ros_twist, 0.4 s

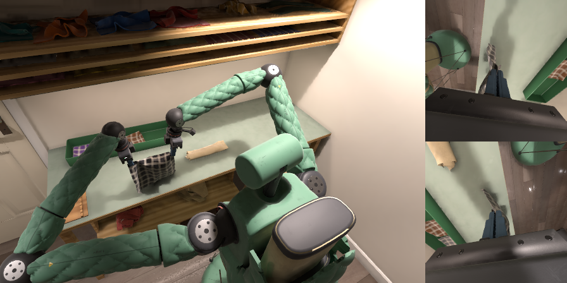R 526 202 221, 0 14 -99, -100 5 1, 2. L 538 403 230, 7 -14 -99, 100 -1 7, 2. Base. Camera -263 420 1045, 64 -36 -68, -45 -89 4

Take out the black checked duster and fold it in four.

right_twist: {linear: {x: -0.015, y: -0.028, z: 0.065}, angular: {x: 0.00, y: -0.01, z: 0.07}}
right_gripper: {position: 0.000}
left_twist: {linear: {x: -0.039, y: -0.013, z: 0.046}, angular: {x: 0.00, y: 0.13, z: -0.02}}
left_gripper: {position: 0.000}
cmd_vel: {linear: {x: 0.000, y: 0.000}, angular: {z: 0.000}}
